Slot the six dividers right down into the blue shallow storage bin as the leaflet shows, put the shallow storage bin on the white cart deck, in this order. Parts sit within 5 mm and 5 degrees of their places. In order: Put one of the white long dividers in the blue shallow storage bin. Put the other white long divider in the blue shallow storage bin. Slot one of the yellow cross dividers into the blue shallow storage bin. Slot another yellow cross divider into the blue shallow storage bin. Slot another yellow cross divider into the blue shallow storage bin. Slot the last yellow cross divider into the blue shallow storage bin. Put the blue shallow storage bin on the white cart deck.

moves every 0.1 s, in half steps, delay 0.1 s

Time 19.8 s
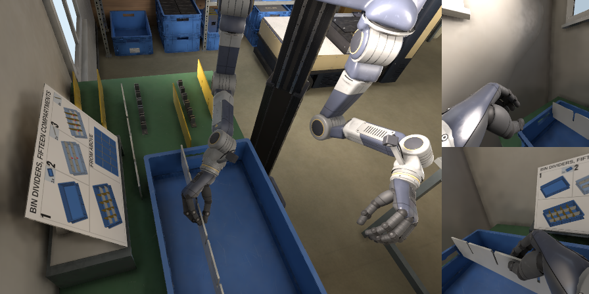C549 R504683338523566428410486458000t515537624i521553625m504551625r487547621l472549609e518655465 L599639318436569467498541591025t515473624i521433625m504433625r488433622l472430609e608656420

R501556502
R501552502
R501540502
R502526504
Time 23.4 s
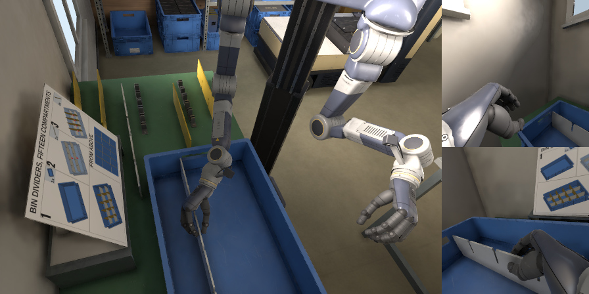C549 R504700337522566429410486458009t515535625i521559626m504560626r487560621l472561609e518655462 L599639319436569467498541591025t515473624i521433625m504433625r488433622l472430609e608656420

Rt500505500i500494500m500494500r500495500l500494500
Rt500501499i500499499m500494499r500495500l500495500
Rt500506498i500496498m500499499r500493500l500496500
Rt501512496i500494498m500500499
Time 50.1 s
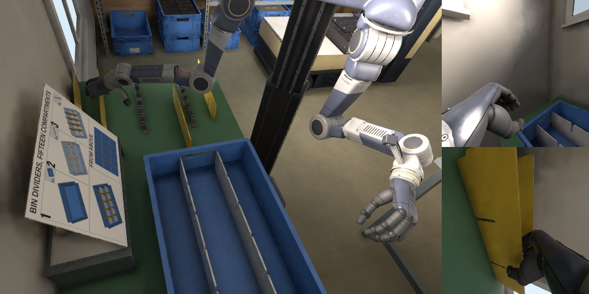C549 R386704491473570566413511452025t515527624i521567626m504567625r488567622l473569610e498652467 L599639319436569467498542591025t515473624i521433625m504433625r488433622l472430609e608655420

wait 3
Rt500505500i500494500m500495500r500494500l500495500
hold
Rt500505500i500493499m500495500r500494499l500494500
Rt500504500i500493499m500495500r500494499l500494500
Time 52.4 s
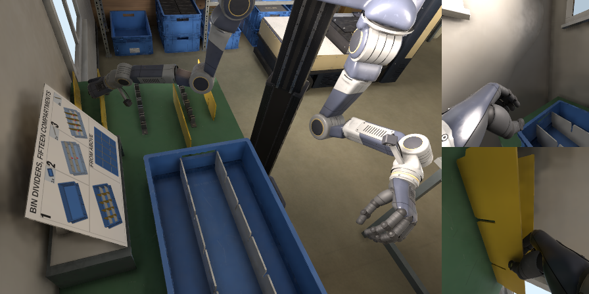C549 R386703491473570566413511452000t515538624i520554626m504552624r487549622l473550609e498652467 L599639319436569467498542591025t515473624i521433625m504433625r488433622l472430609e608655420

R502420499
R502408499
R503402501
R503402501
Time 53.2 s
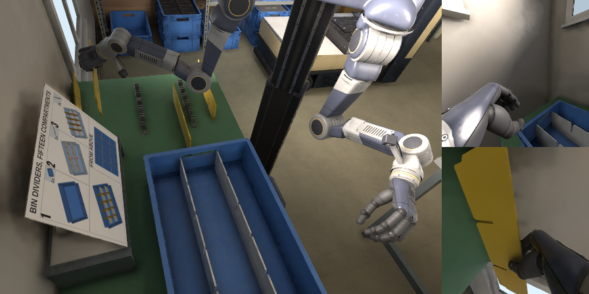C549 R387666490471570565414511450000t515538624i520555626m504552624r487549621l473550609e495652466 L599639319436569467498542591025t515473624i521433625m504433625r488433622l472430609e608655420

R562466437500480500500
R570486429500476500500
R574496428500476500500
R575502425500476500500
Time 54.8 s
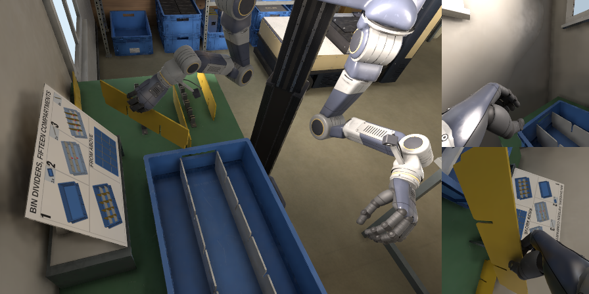C549 R446659425434569529469510405000t515538624i520554626m504552624r487549621l473550609e533653485 L599639319436569467498541591025t515473624i521433625m504433625r488433622l472430609e608655420

R571500427500474500500
R571502427500474500500
R573502426499474498500
R573502426499476498500
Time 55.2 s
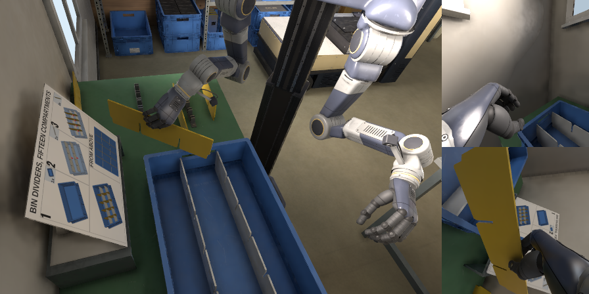C549 R462659407429569516489511401000t515538624i520554626m504552624r487549621l473550609e530653487 L599639319436569467498541591025t515473624i521433625m504433625r488433622l472430609e608655419

R573502426498476501500
R573500426498474501500
R573500426500474500500
R573502426500474500500
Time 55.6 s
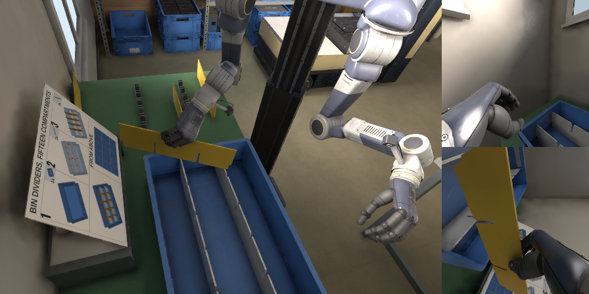C549 R478659390427568502507510401000t515538624i520554626m504552624r487549621l473550609e523655482 L599639319436569467498541591025t515473624i521433625m504433625r488433622l472430609e608655419

R573502426499474498500
R574500428499474498500
R574500428500474500500
R570500429500474500500
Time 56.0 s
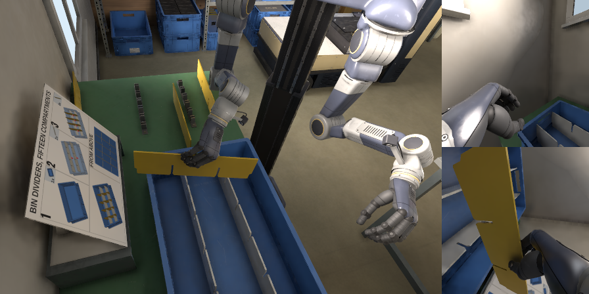C549 R495660372428568488527511404000t515538624i520554626m504552624r487549621l473550609e514655471 L599639319436569467498541591025t515473624i521433625m504433625r488433622l472430609e608655420

R566500435499478498500e470490439
R556500448499482498500e474490448
R538500462497486499500
R523498477497490499500
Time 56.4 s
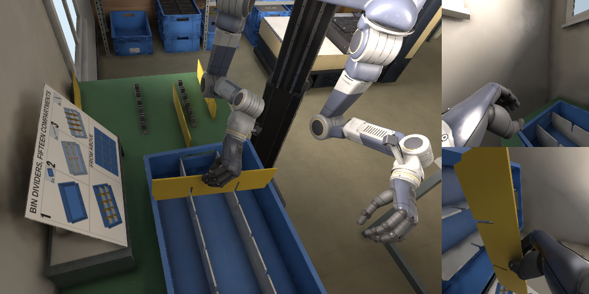C549 R509660357431568477542512410000t515538624i520554626m504552624r487549621l473550609e508653457 L599639318436569467498541591025t515473624i521433625m504433625r488433622l472430609e608655420

hold
R502498504500498500500
hold
hold
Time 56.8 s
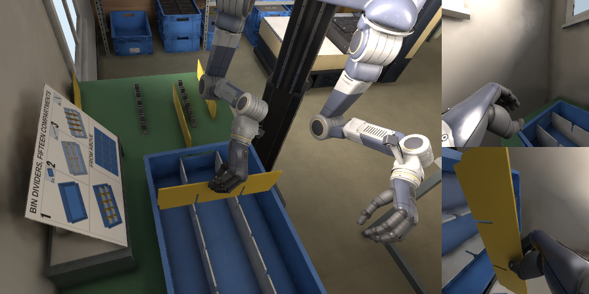C549 R513660354432568473546511412000t515538624i520554626m504552624r487549621l473550609e507653455 L599639319436569467498541591025t515473624i521433625m504433625r488433622l472430609e608656420

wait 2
R497498503
hold
Rt499513496i500489496
hold
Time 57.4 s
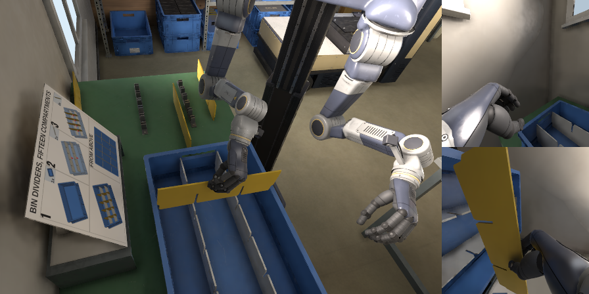C549 R512660354432568473546511412000t515538624i520554626m504552624r487549621l473550609e508653455 L599639319436569467498541591025t515473624i521433625m504433625r488433622l472430609e608656419

hold
R502510504
R502522504499500498500
R500528504
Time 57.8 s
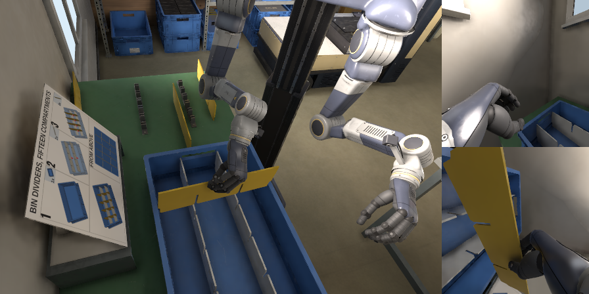C549 R512661354432568473546511412000t514538625i521554626m504552624r487550622l473550609e508653456 L599639319436569467498541591025t515473624i521433625m504433625r488433622l472430609e608656419

R499528503
R499530503
R500530504
R500528504
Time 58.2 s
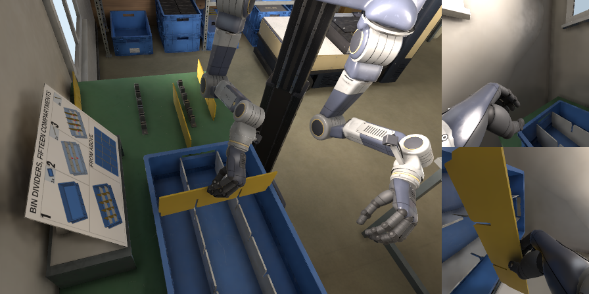C549 R512668354433569473546510412000t514538625i521554626m504552624r487550622l473550609e509654459 L599639319436569467498541591025t515473624i521433625m504433625r488433622l472430609e608656419

R501528502
R503534503
R509538505
R507536506
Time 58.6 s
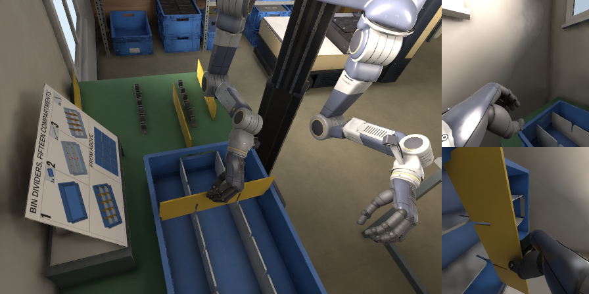C549 R513675354433569473546510412000t514538625i521554626m504552624r487550622l473550609e510654462 L599639319436569467498541591025t515473624i521433625m504433625r488433622l472430609e608656419

R504530505501498497500
R499528503503498492500t501514495i499491496m500498499
R496532502504500488500
R494534500502500490500
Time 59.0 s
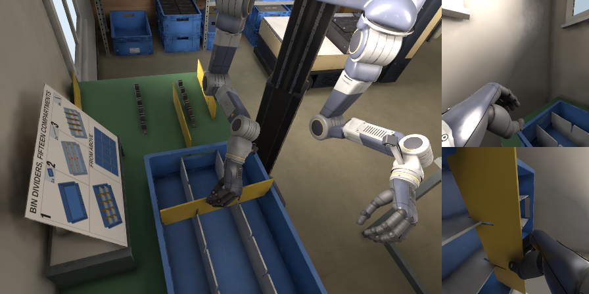C549 R513683355434571473547510412001t514537625i521553626m504552624r487550622l473550609e511655463 L599639319436569467498541591025t515473624i521433625m504433625r488433622l472430609e608656419

R494534500501500493500
R496534502
R499538503
R500542504
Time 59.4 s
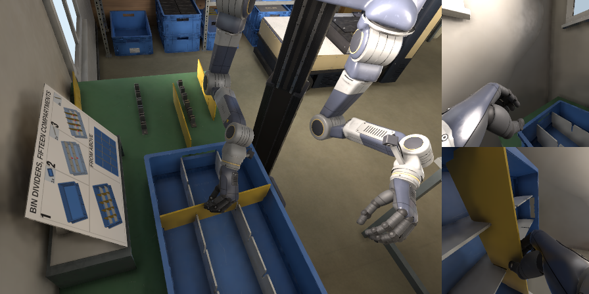C549 R512691354438574474547509412000t514538624i521554625m504552624r487550622l473550609e511655464 L599639319436569467498541591025t515473624i521433625m504433625r488433622l472430609e608656420

R498550505
R499546503t505515495m500499500
R499536503
R498538505i500494498m500499500
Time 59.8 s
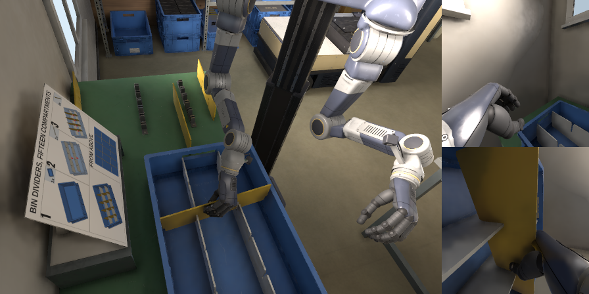C549 R512697354438574474547508412001t511536624i521552625m504552624r487549621l473550609e511655464 L600639319436569467498542591025t515473624i521433625m504433625r488433622l472430609e608655419

R499544507
R497542508
Rt505518494
hold
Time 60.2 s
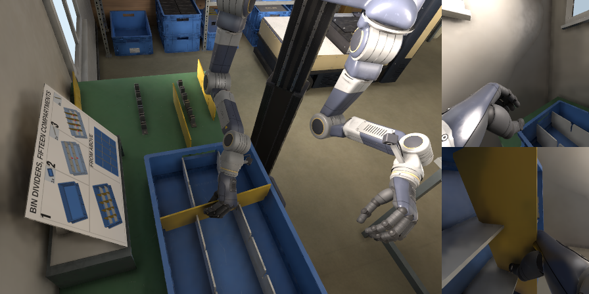C549 R512698354441576474547507412001t511534625i521550624m504551624r488548621l473550609e511655463 L600638319436569467498542591025t515473624i521433625m504433625r488433622l472430609e608655420

R495538509
R495536509
R497526508
R499516507
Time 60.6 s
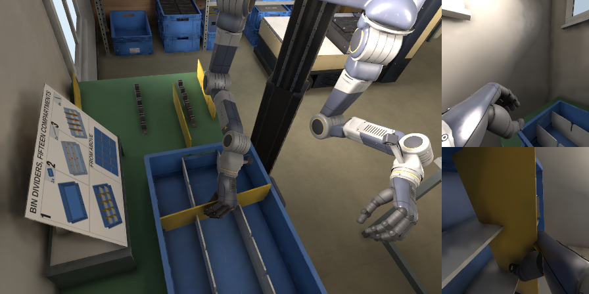C549 R513699354441577475546507412002t511534625i521550624m504551624r488548621l473550609e511655463 L600639319436569467498542591025t515473624i521433625m504433625r488433622l472430609e608655419

R500508504
R502502504
R503502503
hold
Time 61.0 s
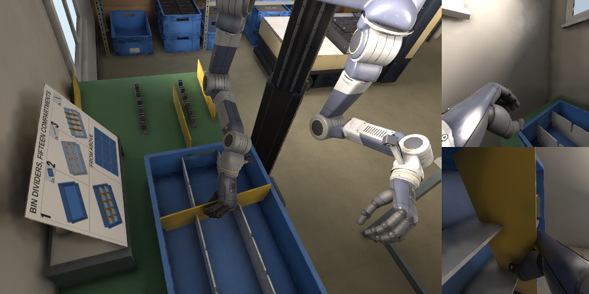C549 R512698354440576476546509412001t513534625i521551625m504551624r488548621l473550609e511655463 L599639319436569467498541591025t515473624i521433625m504433625r488433622l472430609e608656419

hold
R503504503t503518494
R503502503
R503500503498500505500i499494497
R503494503497502508500i499493497
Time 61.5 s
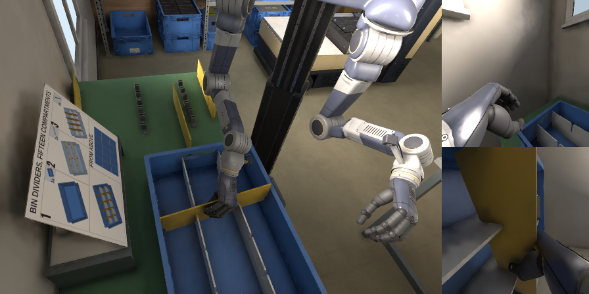C549 R512698354439576476547509412001t513535625i521551625m504551624r488548621l473550609e511655463 L599639319436569467498542591025t515473624i521433625m504433625r488433622l472430609e608656419

R503490503495502509500t502517495m501499499
R502490504495502509500t501516495r500498499
R500488504496502506500i499491497
R500488504496504506500m500498499
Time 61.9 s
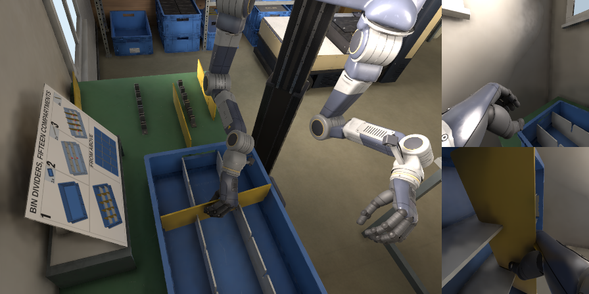C549 R512697354436573475544509411001t514536625i521553625m504552624r487549621l473550609e511655464 L599639318436569467498541591025t515473624i521433625m504433625r488433622l472430609e608656419

hold
hold
hold
R498498501503502501500t500515495
